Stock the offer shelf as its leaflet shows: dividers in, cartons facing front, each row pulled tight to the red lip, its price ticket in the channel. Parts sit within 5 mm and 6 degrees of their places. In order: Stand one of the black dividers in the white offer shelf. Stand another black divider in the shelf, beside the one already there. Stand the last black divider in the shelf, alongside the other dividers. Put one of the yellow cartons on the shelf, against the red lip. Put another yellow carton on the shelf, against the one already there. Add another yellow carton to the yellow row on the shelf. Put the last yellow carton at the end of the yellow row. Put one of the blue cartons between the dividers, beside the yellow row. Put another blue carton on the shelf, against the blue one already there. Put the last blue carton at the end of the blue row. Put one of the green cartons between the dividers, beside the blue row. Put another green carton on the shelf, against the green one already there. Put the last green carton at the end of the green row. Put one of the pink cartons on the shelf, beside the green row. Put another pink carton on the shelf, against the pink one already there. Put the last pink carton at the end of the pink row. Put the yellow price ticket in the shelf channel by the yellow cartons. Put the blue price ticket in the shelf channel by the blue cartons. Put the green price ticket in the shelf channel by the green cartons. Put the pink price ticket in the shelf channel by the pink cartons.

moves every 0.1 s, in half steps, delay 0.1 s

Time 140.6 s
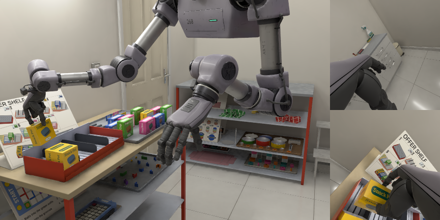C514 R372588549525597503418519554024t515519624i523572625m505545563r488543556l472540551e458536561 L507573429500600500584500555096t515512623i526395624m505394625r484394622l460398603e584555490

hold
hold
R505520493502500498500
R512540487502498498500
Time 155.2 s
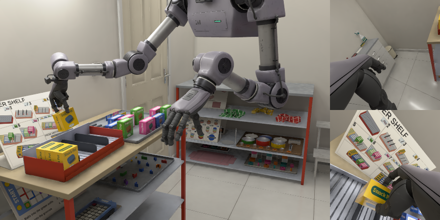C514 R382585582534594497425530559024t515520624i523573626m505545563r488543556l472540551e464533591 L509573457500600500587500550096t515512623i526395624m505394625r484394622l460398603e589555514

B547517518
B540514515
Rt501514498i499486497 B530511512
B518507507
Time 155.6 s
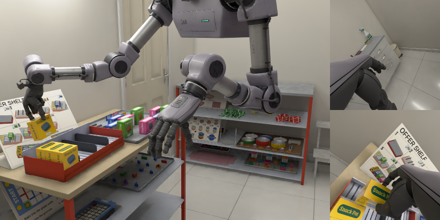C514 R366585553534594499421530554024t515520624i523573626m505545563r488543556l472540551e446533565 L500573436500600500583500555096t515512623i526395624m505394625r484394622l460398603e576555496

Rt502513498
hold
Rt502512497i499488497
Rt502511498
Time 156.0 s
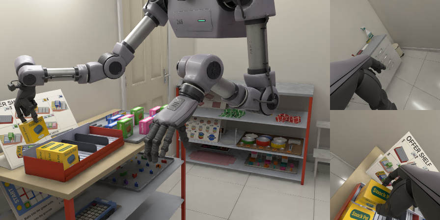C514 R365585550535594499421530554024t515520625i523573626m505545563r488543556l472540551e445533563 L500573433500600500583500556096t515512623i526395624m505394625r484394622l460398603e575555495

Ri499489498
Rt502514498i499486497
Rt503517497i499483496
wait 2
R502524500502500502500t502515497i498484496
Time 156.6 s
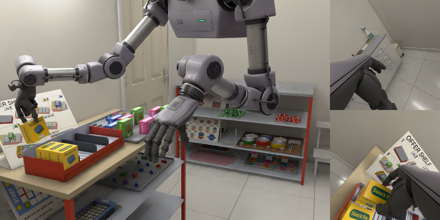C514 R365585550534594499421530554024t515520624i523573626m505545563r488543556l472540551e445533563 L499573433500600500583500556096t515512623i526395624m505394625r484394622l460398603e575555495

R502548500504502501500
R504564499t502513498i499486497
R500558498
R499544494
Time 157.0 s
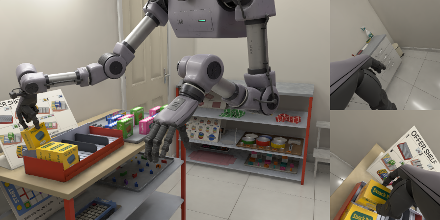C514 R365594549534594501421528555024t514520624i523573626m505545563r488543556l472540551e445533562 L500573433500600500583500556096t515512623i526395624m505394625r484394622l460398603e575555495

R498530492498500502500
R500532502491500506500i499487497
R507544515483500508500
R514546518483500508500
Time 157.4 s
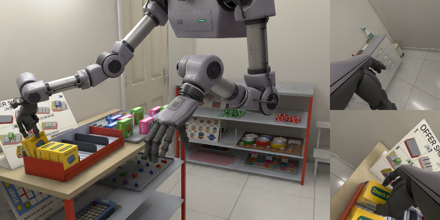C514 R365602549533594498421528554024t514520624i523573626m505545563r488543556l472540551e445533561 L499573433500600500583500556096t515512623i526395624m505394625r484394622l460398603e575555495

R512536510487500507500t502509498i499490498
R509520502493500504500t501503500i500497500
Rt500499500i500501500
R502500500
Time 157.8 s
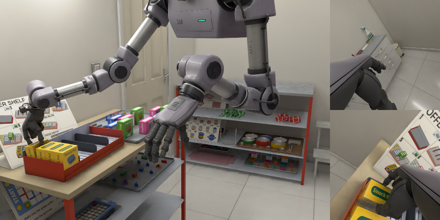C514 R367610551529595489420530551025t514519624i523574626m505545563r488543556l472540551e450538567 L499573433500600500583500556096t515512623i526395624m505394625r484394622l460398603e575555495

Ri500501500
Rt500499500i500501500
Rt500497500i500503500
Rt500496500i500505500
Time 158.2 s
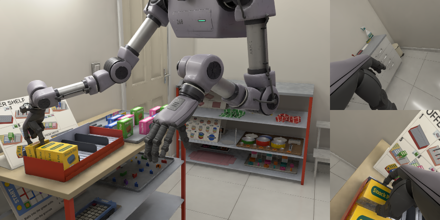C514 R367610551529595489420530551027t514518625i523575626m505545563r488543556l472540551e450538567 L499573433500600500583500556096t515512623i526395624m505394625r484394622l460398603e575555495

hold
Rt500497500i500506500
R500502502t500497500
Ri501507500
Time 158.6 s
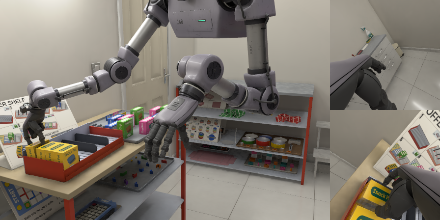C514 R367610551529595489420530551030t514515624i523575625m505545563r488543556l472540551e450539567 L499573433500600500583500556096t515512623i526395624m505394625r484394622l460398603e575555495

Rt500497500
Rt500497500i501508500
Rt500496500i501509500
R500498502
R500494502i501510501
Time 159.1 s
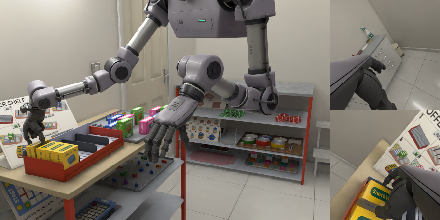C514 R367610551529595489420530551031t514514624i523577625m505545563r488543556l472540551e450539567 L499573433500600500583500556096t515512623i526395624m505394625r484394622l460398603e575555495

R500488502
R500484502t500498500
R502480508500496502500t500501500i500503500m500500501
R508478517501490506500t500502500i499495500m500499505r500498504l500498504
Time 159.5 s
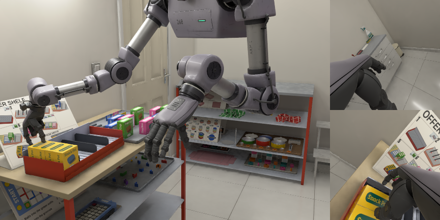C514 R367606551528595490419530550038t514512624i524585626m505545563r488543556l472540551e452540569 L499573433500600500583500556096t515512623i526395624m505394625r484394622l460398603e575555495

R516486538503478514500t500503500i499493500m500498507r500499505l500499504
R526498564505464523500m500498508r500499505l500499504
R529506572505462523500t501501500m500500506r500499506l500499504
R524506558502468520500l500499504
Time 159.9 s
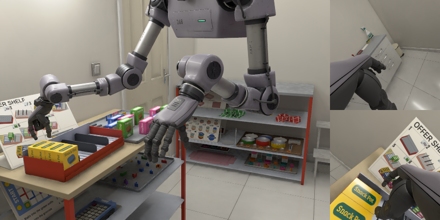C514 R372605563516599497407516532031t514515624i523579626m505543572r488541562l473539556e464549584 L500573433500600500583500556096t515512623i526395624m505394625r484394622l460398603e575555495

R512504536501478514500m500501502r500499504l500499504
R506502517
Rm500500501
hold
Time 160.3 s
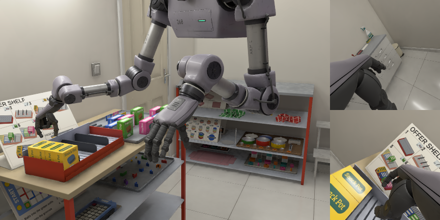C514 R373605568510599499403510523031t515515624i523579626m505544574r489540565l473538560e469550591 L499573433500600500583500556096t515512623i526395624m505394625r484394622l460398603e575555495

hold
B498498498
B492493493
B483486486
B474478479
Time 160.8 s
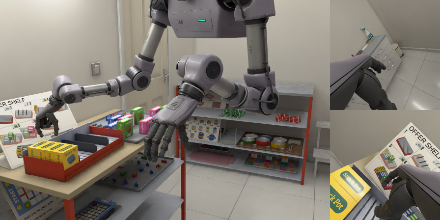C514 R374605572510599499404510524031t515515624i523579626m505544574r489540566l473538560e471550596 L498573436500600500584500555096t515512623i526395624m505394625r484394622l460398603e576555498

B466472472
B459467466
B454463462
B450459458
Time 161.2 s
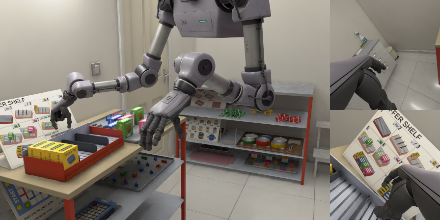C514 R383605605510599498406510533031t515515624i523579626m505544574r489540566l473538560e483550623 L495573459500600500588500547096t515512623i526395624m505394625r484394622l460398603e578555516

B448457456
B449458457
B450459458
B452462460
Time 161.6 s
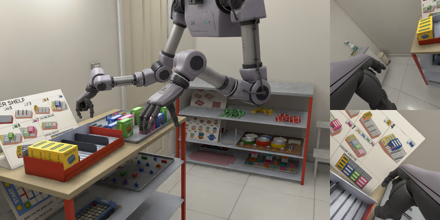C514 R401605652510599497411510544031t515515624i523579626m505544574r489540566l473538560e502550657 L494573492500600500593500535096t515512623i526395624m505394625r484394622l460398603e582555538

B456465464
B463470469
B471476475
B480483482
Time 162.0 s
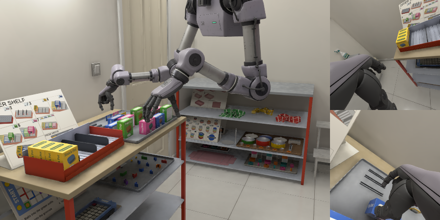C514 R419605685510599496416511552031t515515624i523579626m505544574r489540566l473538560e517550676 L496573517500600500596500527096t515512623i526395624m505394625r484394622l460398603e587555551

B488490490
hold
hold
hold
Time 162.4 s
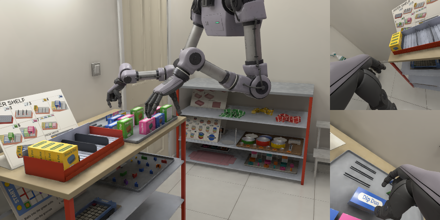C514 R426605696509599495417510555031t515515624i523579626m505544574r489540566l473538560e523550684 L497573526500600500597500523096t515512623i526395624m505394625r484394622l460398603e590555557

hold
hold
hold
R502520500
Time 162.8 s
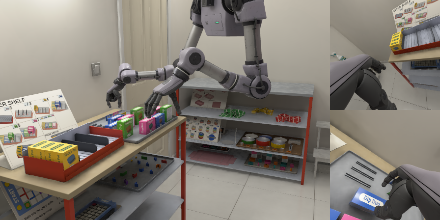C514 R425605695510599495417510555031t515515624i523579626m505544574r489540566l473538560e523550684 L497573525500600500597500523096t515512623i526395624m505394625r484394622l460398603e590555557

R506540499
R508556498
R508562500
R506558499
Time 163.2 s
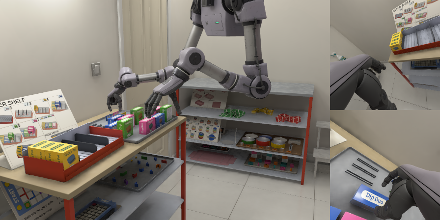C514 R426614695510599495417511555031t515515624i523579626m505544574r489540566l473538560e523551682 L497573525500600500597500523096t515512623i526395624m505394625r484394622l460398603e590555557

R504546499t500501500i500498500
R500526500t500505500i500494500
R500510500
R500504500t500504500i500494500
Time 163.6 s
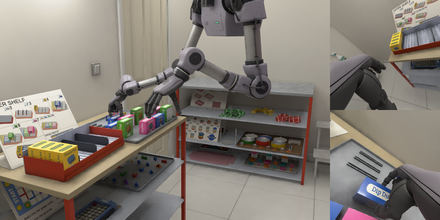C514 R427622695510599495417511555029t515516624i523577626m505544574r489540566l473538560e522551680 L497573525500600500597500523096t515512623i526395624m505394625r484394622l460398603e590555557

R500504500t500501500i500497499
Rt500507499i499491498m500500499r500500499l500500499
Rt501514498i499486497m500500497r500500497l500500497
Rt501518497i498483496
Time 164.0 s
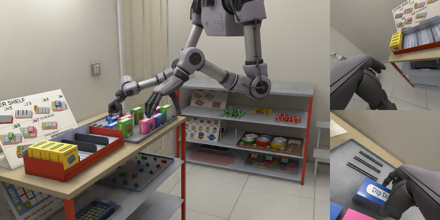C514 R427623696509599496417510555026t515518624i523573626m505544574r489540565l473538560e521551680 L497573525500600500597500523096t515512623i526395624m505394625r484394622l460398603e590555557

Rm500500497r500500497
Rt502518496i498482495m500500497r500500497l500500498
Rm500500497l500500498
Ri499483496m500500497r500500497l500500498
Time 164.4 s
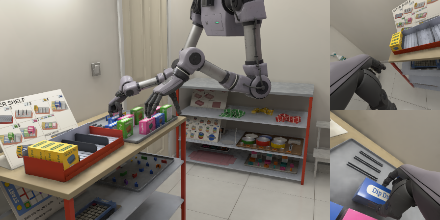C514 R427623695509599496417510555023t514519624i523572625m505544570r489541561l473538556e522551680 L497573525500600500597500523096t515512623i526395624m505394625r484394622l460398603e590555557

R500502498t503516497m500500497r500501497l500500498
hold
Ri499484496m500500497r500501498l500501498
Rm500500497r500501498l500501498
